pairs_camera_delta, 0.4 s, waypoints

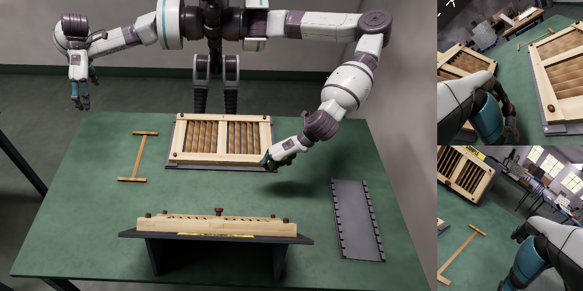R -500 -202 1188, 0 65 76, -4 76 -65, 119, tips 21 -14 152, 30 130 154, 6 130 155. L 220 85 1178, -5 65 76, 95 -20 23, 13, tips 24 -34 133, 26 -80 135, 9 -56 78. Base. Camera 1055, 0 -65 -76

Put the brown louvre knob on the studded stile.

R: position x=+0 y=+0 z=-1 thumb thumb_x=+0 thumb_y=+0 thumb_z=+0 index index_x=+0 index_y=+0 index_z=+0 middle middle_x=+0 middle_y=+0 middle_z=+0 | L: position x=-50 y=-68 z=+53 rotation rx=-0.1 ry=+14.0 rz=+16.3 grip=-13 thumb thumb_x=+0 thumb_y=-6 thumb_z=-2 index index_x=+1 index_y=+9 index_z=-3 middle middle_x=+0 middle_y=+0 middle_z=+0 | base forward=+0 left=+0 turn_left=+0.0
